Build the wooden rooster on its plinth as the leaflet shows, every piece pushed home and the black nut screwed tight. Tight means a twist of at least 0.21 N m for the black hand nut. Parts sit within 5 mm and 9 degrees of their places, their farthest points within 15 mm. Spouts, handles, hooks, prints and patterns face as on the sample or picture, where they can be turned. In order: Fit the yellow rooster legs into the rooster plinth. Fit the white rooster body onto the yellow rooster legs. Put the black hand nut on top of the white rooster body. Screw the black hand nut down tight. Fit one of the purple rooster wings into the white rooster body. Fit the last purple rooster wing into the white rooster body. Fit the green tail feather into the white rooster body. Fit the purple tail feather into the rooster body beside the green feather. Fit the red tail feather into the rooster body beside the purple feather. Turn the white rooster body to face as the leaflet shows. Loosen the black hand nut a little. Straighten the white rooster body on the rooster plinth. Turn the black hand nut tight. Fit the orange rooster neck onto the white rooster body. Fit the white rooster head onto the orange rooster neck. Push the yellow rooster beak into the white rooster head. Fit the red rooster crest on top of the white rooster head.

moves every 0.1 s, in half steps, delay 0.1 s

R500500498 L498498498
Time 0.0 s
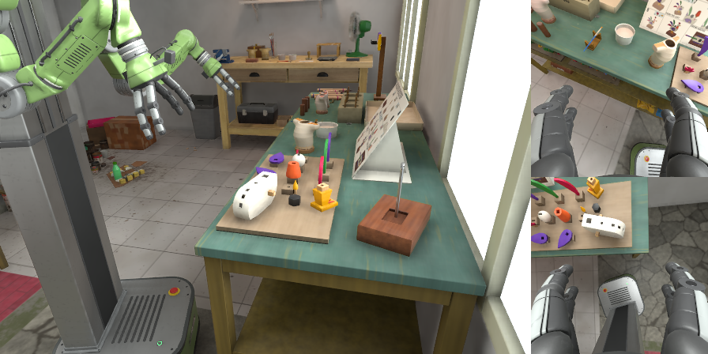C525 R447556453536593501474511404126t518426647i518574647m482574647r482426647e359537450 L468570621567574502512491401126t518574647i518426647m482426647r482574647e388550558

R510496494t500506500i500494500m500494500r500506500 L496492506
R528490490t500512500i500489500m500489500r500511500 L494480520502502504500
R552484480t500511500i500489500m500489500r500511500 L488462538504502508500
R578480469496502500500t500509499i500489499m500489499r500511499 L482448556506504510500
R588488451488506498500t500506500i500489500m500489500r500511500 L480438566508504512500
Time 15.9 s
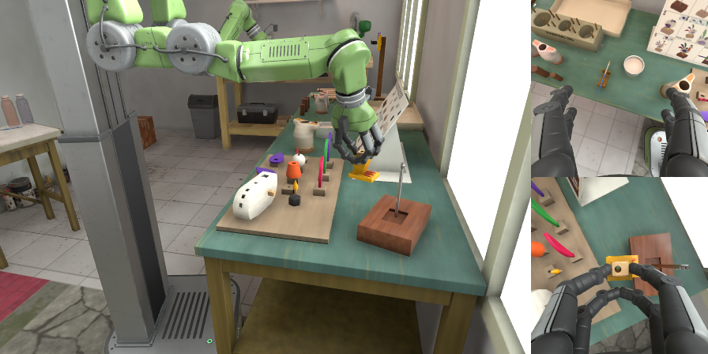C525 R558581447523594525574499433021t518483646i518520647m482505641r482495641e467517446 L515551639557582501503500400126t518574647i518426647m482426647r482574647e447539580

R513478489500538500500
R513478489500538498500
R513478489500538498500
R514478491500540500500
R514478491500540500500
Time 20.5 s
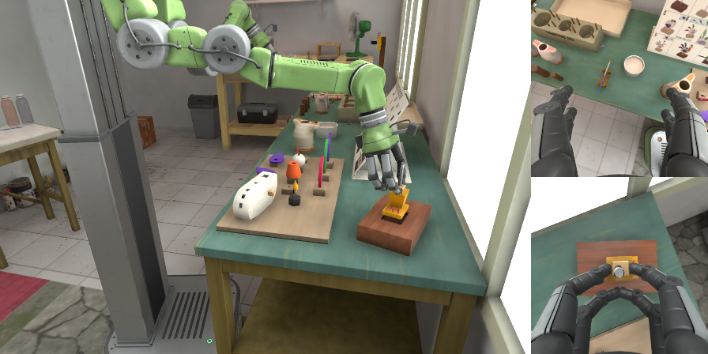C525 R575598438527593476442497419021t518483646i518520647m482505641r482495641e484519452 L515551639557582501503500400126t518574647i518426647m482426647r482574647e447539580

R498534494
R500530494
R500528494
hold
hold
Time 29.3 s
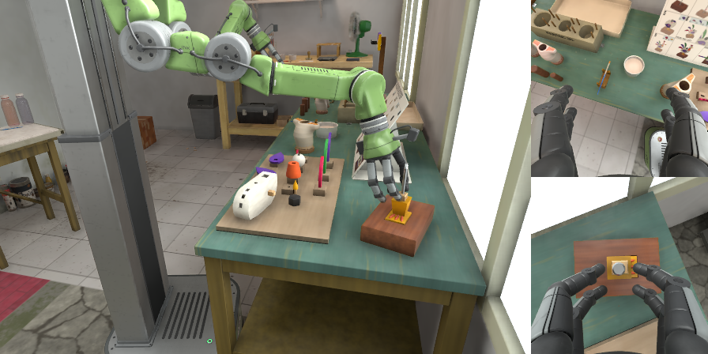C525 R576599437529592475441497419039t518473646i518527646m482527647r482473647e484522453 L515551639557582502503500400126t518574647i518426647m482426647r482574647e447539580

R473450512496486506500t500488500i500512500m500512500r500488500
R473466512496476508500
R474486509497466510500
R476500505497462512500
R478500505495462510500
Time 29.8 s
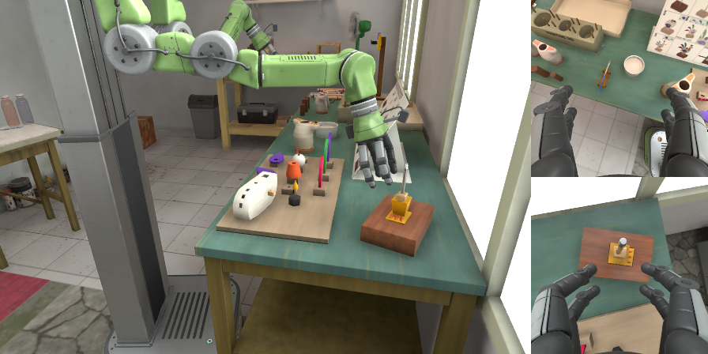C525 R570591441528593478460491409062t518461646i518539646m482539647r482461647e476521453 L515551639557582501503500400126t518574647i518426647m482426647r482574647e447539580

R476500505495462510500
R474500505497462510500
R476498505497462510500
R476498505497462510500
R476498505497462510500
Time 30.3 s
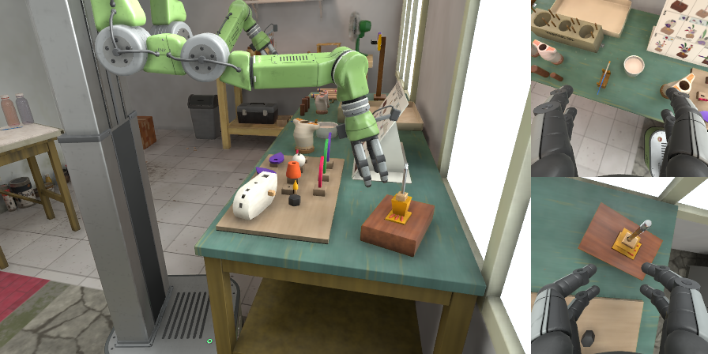C525 R564591443526595484494485401063t518460646i518539646m482539647r482461647e471522453 L515551639557582501503500400126t518574647i518426647m482426647r482574647e447539580

R476498505497462510500
R476500505497462510500
R476500505497462510500
R476500507496462508500
R476498507496462508500
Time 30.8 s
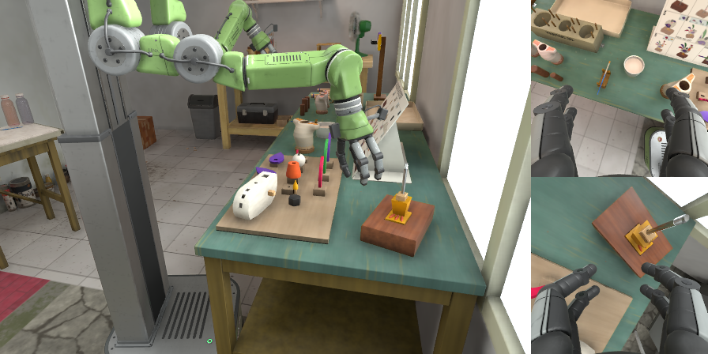C525 R559591445522597489529482406063t518460646i518539646m482539647r482461647e468523452 L515551639557582501503500400126t518574647i518426647m482426647r482574647e447539580

R476498505497462510500
R476498505497462510500
R478500505497462510500
R476500507497462510500
R478498507497464510500
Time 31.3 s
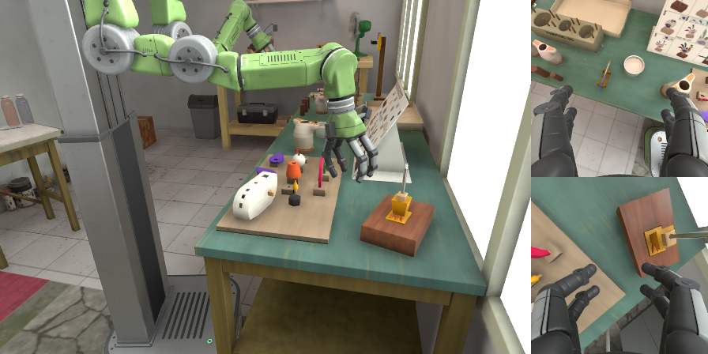C525 R553591447517598492561483423063t518460646i518539646m482539647r482461647e465523452 L515551639557582502503500400126t518574647i518426647m482426647r482574647e447539580

R476498505497462510500
R476498505497462510500
R476500507497462510500
R476500507497462510500
R476500505497462510500
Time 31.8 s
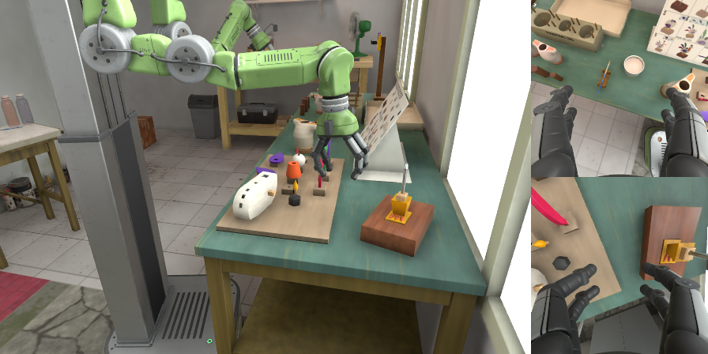C525 R547591449511599494585487449063t518460646i518539646m482539647r482461647e463523453 L515551639557582502503500400126t518574647i518426647m482426647r482574647e447539580

R478498505498464508500
R478498507498462508500
R476498507497462510500
R476500505497462510500
R478498505497462510500
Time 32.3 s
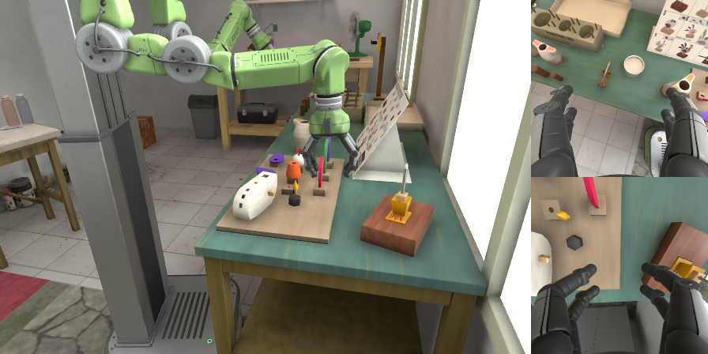C525 R541590451505600493598494481063t518460646i518539646m482539647r482461647e461523453 L515551639557582502503500400126t518574647i518426647m482426647r482574647e447539580

R476498507497462510500
R476498507497462510500
R478500505498464508500
R486500503500478504500
R492500500500492502500
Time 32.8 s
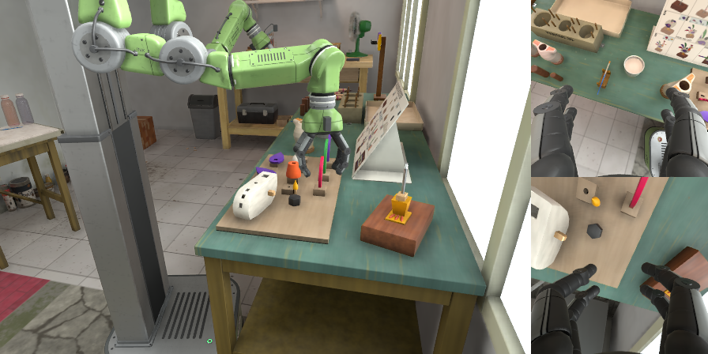C525 R536590453500600492599502514063t518460646i518539646m482539647r482461647e459523454 L515551639557582501503500400126t518574647i518426647m482426647r482574647e447539580

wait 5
R498500498
hold
hold
hold
R490500501498484504500
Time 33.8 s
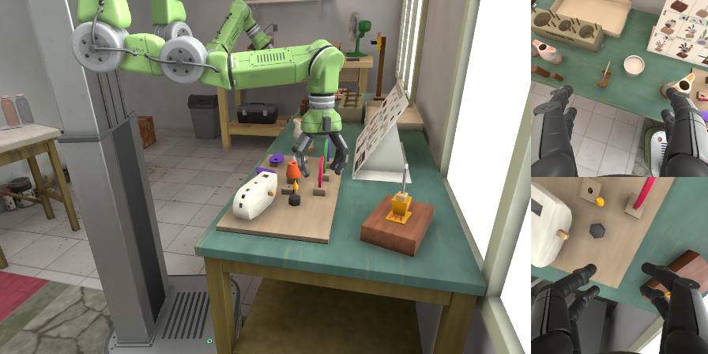C525 R536591453499600492599502516063t518460646i518539646m482539647r482461647e459523454 L515551639557582501503500400126t518574647i518426647m482426647r482574647e447539580

R482500505498470508500
R476498507498462508500
R476498507498462508500
R476498507499462510500
R476498507499462510500
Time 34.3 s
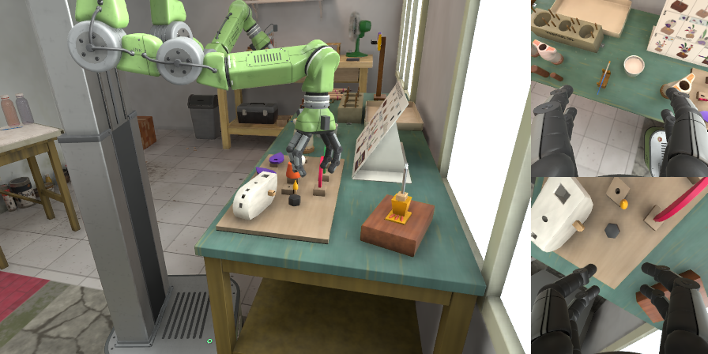C525 R531591455495599489590509542063t518460646i518539646m482539647r482461647e457524455 L515551639557582501503500400126t518574647i518426647m482426647r482574647e447539580

R478498505499460510500
R478500505501462510500
R476500507501462510500
R476500507500462508500
R476498507500462508500
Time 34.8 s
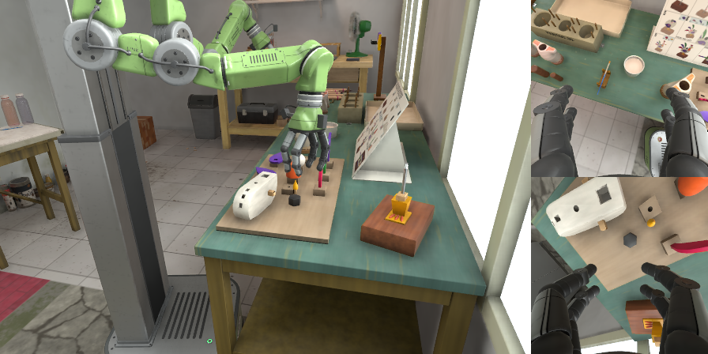C525 R525590457491599486569516570063t518460646i518539646m482539647r482461647e455524456 L515551639557582501503500400126t518574647i518426647m482426647r482574647e447539580

R476498505501462510500
R476500505501462510500
R478500507501462510500
R478498507501462510500
R476500505501462510500
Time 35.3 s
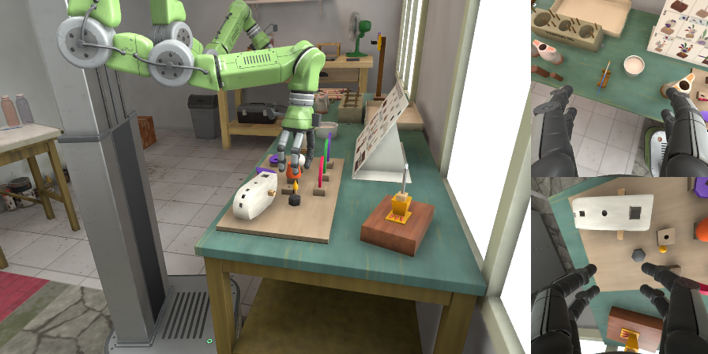C525 R520590459488598483539521590063t518460646i518539646m482539647r482461647e451525456 L515551639557582501503500400126t518574647i518426647m482426647r482574647e447539580

R476500505501462510500
R476498505501462510500
R478498507503462510500
R478500507503462510500
R478500507503462510500
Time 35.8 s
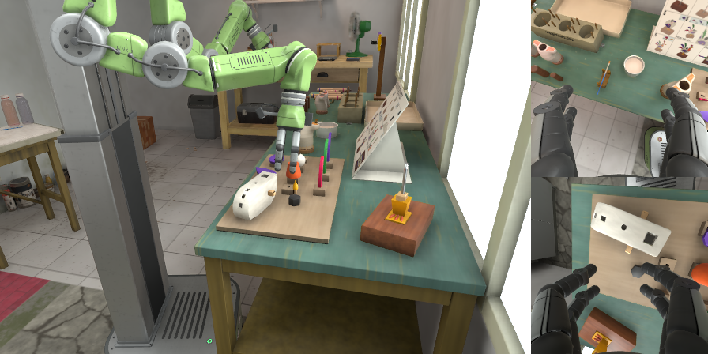C525 R514590461486597479504522598063t518460646i518539646m482539647r482461647e448526457 L515551639557582501503500400126t518574647i518426647m482426647r482574647e447539580

R476500507503462510500
R476498505503462512500
R476498505503464512500
R478500505503464510500
R478500507503462510500
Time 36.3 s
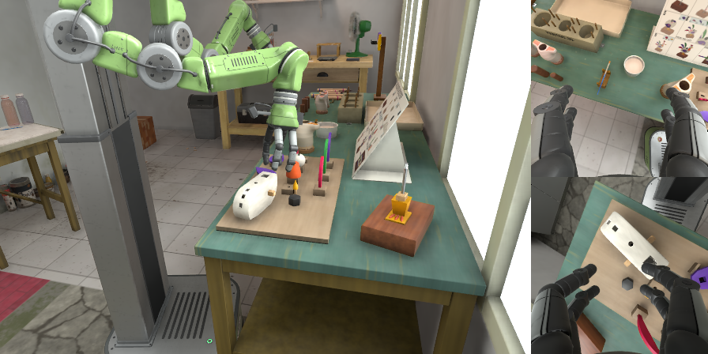C525 R509590463485596476469518593063t518460646i518539646m482539647r482461647e444526457 L515551639557582501503500400126t518574647i518426647m482426647r482574647e447539580

R476500505503462512500
R478498505503462512500
R476500505503462512500
R478500505503462512500
R476502505503462512500
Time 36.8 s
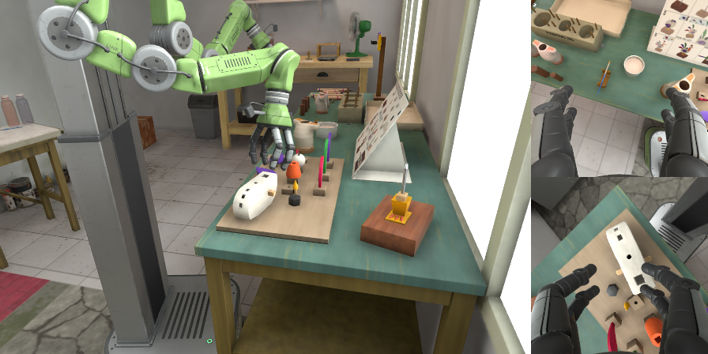C525 R503590465484595473437512577063t518460646i518539646m482539647r482461647e441527457 L515551639557582501503500400126t518574647i518426647m482426647r482574647e447539580

R476506505503464512500
R476510503503464510500
R476514501505466510500
R480522495502474508500
R485526491502484506500
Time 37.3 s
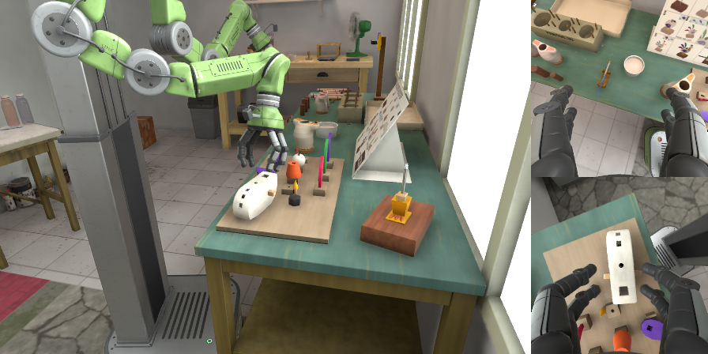C525 R498593466484594470415503553063t518460646i518539646m482539647r482461647e436529456 L515551639557582501503500400126t518574647i518426647m482426647r482574647e447539580

R492518492
R496508496500498500500
hold
hold
R496508496
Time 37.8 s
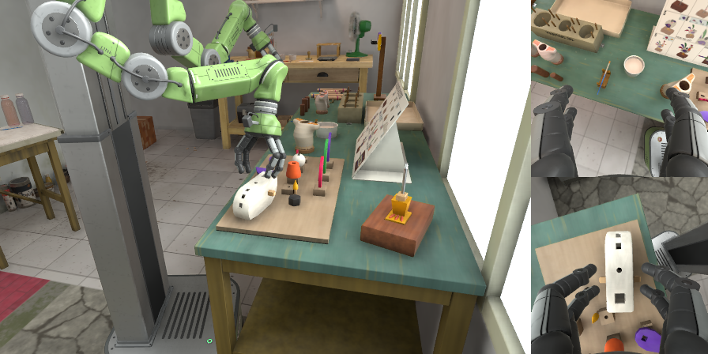C525 R496596465484594469413501549063t518460646i518539646m482539647r482461647e435531455 L515551639557582501503500400126t518574647i518426647m482426647r482574647e447539580

R493518490
R491530486
R491536484t500503500i500497500m500497500r500503500
R493534486t500508500i500492500m500492500r500508500
R495526490t500512500i500488500m500488500r500512500
